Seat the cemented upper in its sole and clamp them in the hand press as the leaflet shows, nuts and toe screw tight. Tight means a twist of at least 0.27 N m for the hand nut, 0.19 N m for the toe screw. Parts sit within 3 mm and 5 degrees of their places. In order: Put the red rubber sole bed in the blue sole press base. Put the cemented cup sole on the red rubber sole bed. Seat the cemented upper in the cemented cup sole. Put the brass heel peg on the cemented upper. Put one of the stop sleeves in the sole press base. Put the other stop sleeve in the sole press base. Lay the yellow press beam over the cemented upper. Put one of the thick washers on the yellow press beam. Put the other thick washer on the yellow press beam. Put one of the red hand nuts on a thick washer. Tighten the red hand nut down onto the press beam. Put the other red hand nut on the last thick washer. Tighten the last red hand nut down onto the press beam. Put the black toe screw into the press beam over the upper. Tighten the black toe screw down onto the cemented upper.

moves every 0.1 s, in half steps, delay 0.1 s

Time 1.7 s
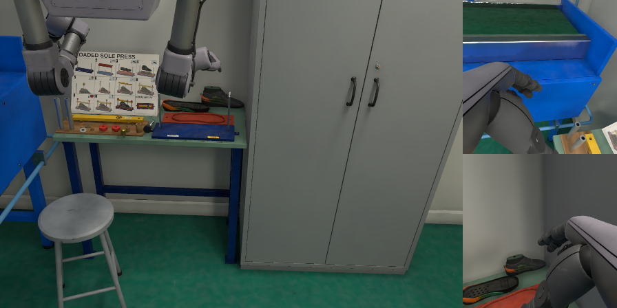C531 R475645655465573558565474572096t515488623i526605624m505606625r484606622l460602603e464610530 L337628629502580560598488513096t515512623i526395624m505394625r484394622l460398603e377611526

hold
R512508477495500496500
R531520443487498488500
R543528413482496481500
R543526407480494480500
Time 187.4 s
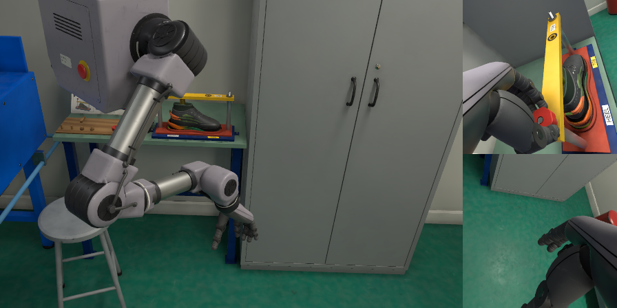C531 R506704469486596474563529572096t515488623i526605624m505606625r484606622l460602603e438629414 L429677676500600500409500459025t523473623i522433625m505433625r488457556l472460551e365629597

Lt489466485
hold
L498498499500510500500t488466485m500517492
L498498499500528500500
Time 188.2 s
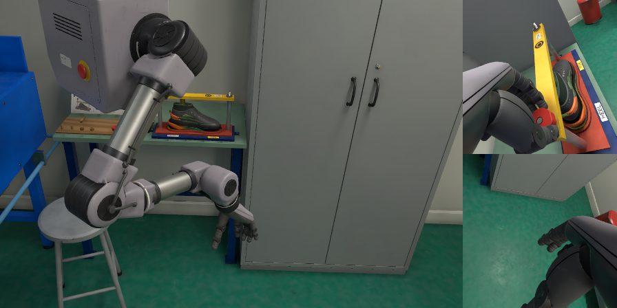C531 R507704469486595474563529572096t515488623i526605624m505606625r484606622l460602603e438629414 L429677675501600500403501475025t522473623i522433625m505432625r488457556l472460551e367627600

hold
Lt493477492i499513496m500512495
L499498502t497495499i500503499m500503499
Lt500501500i500499500m500500501
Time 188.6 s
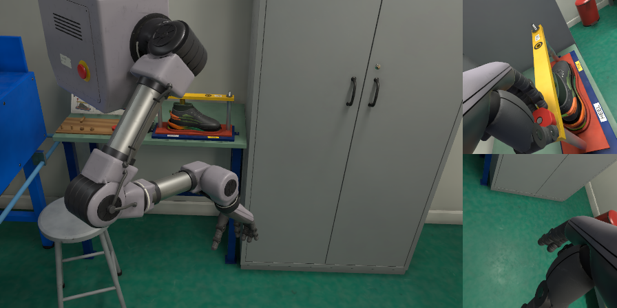C531 R507704469486595474563529572096t515488623i526605624m505606625r484606622l460602603e438629414 L429677675501600500403501476026t522473623i522433625m505432625r488457556l472460551e367627600

Lm500499500
Lt499501500
Li500499500m500500499
Lt499503500i500497500m500497500
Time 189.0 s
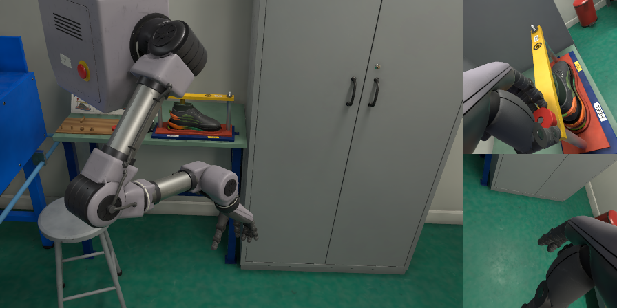C531 R506704469486595474563529572096t515488623i526605624m505606625r484606622l460602603e438629414 L428677676501600500403501477030t524475624i523430625m505429626r488457556l472460551e368627601

Lt495508500i501492500m500493499r500501504l500501503
Lt492511500i501492500m500491499r500501505l501502505
Lt493507501i500496500m500495500r500501505l501502506
Lt496502500m500499500r500501505l500501505
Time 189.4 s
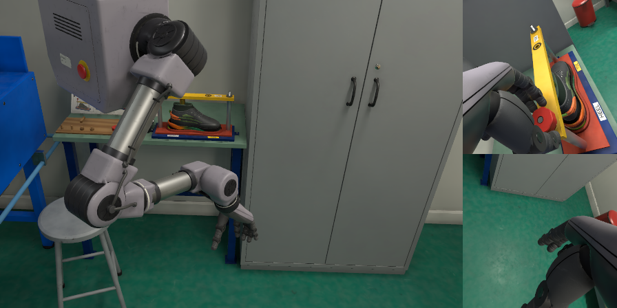C531 R506704469486595474563529572096t515488623i526605624m505606625r484606622l460602603e438629414 L428677676501600500402500478043t519482624i523423625m505423625r488458559l473461553e368627601

Lt499499500r500501505l500500504
Lm500502500r500501504l500500502
hold
Lt499500500
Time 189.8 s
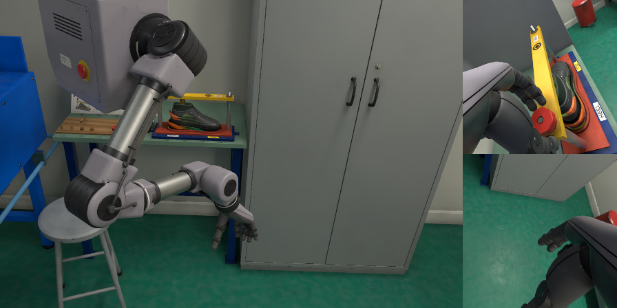C531 R506704469486595474563529572096t515488623i526605624m505606625r484606622l460602603e438629414 L428677676501600500402500478046t516484624i523423625m505423625r489460565l473462559e368627601

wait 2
L500472500
L500444500500498503500t500502500i500498500m500498500
L498442503499488504500m500497500
L498462506496478505500
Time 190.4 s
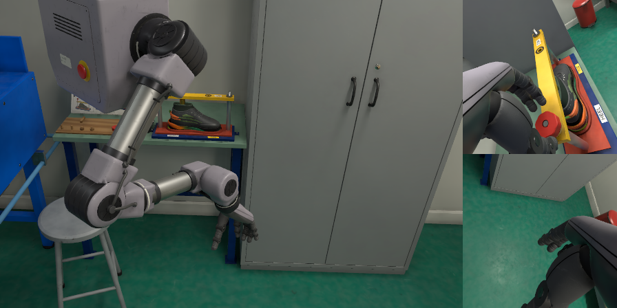C531 R506704469486595474563529572096t515488623i526605624m505606625r484606622l460602603e438629414 L428671676500600500403500478046t515484624i523423625m505423625r489460565l473462559e366625602

L499476504495470504500m500499500
L500478507496466505500
L498480509498464506500
L500480510499462504500
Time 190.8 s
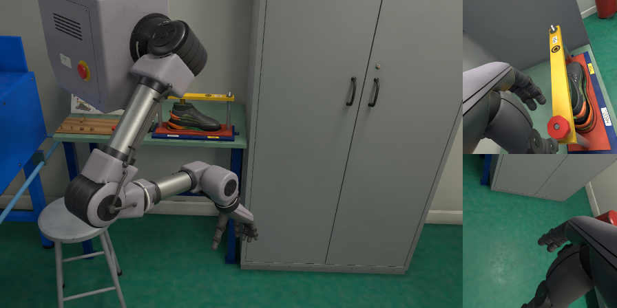C531 R506704469486595474563529572096t515488623i526605624m505606625r484606622l460602603e438629414 L428665677497600497409496459050t515485624i523421625m505420625r489460565l473462559e364623602

L500478510502462501500
L500476510503464500500
L497476510504464498500
L499476512504464498500
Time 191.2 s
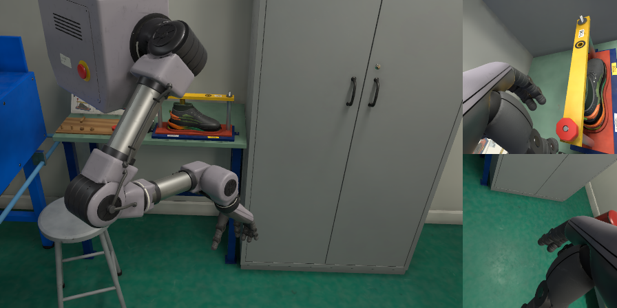C531 R506704469486595474563529572096t515488623i526605624m505606625r484606622l460602603e438629414 L428660679496600496423495437050t515485624i523421625m505420625r489460565l473462559e364625601

L497474510505464496500
L497474510506466495500
L497482508505478496500
L500494503501492498500
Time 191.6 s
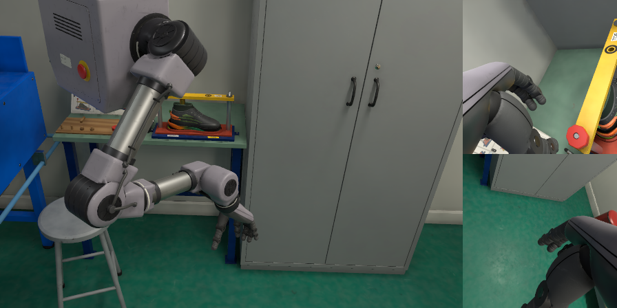C531 R506704469486595474563529572096t515488623i526605624m505606625r484606622l460602603e438629414 L427655681500600499441499419050t515485624i523421625m505420625r489460565l473462559e363625600

hold
hold
B500500499
B503507490
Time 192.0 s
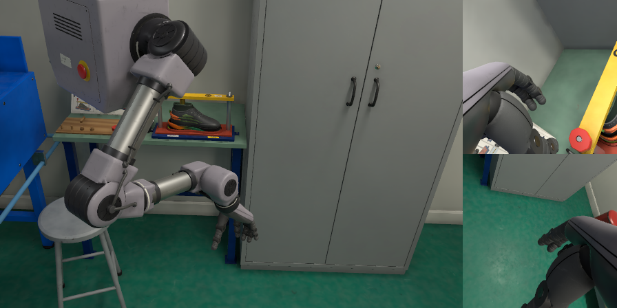C531 R506704469486595474563529572096t515488623i526605624m505606625r484606622l460602603e438629414 L427654682501600500444500417050t515485624i523421625m505420625r489460565l473462559e364625600

B508520473
B514534455
B518544441
B520548436
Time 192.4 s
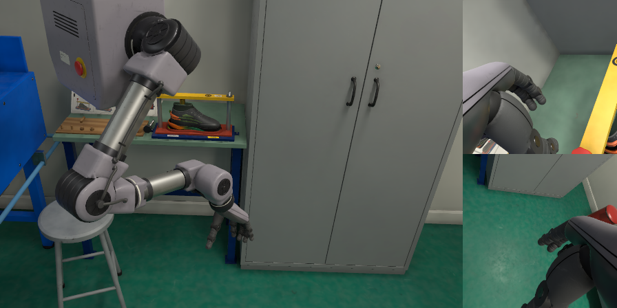C531 R501704470484595475568529567096t515488623i526605624m505606625r484606622l460602603e430629421 L437654688500600500438500421050t515486624i523421625m505421625r489460565l473462559e368626611

B519546438
B516540446
B511528462
B505513483
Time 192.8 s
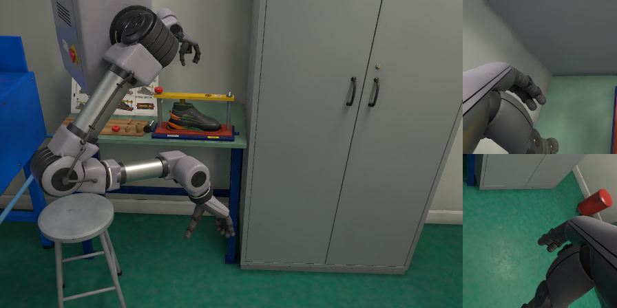C531 R489704478480596478579529555096t515488623i526605624m505606625r484606622l460602603e409629440 L463654703500600500426500433050t515486624i523421625m505421625r489460565l473462559e382626638

hold
hold
hold
hold
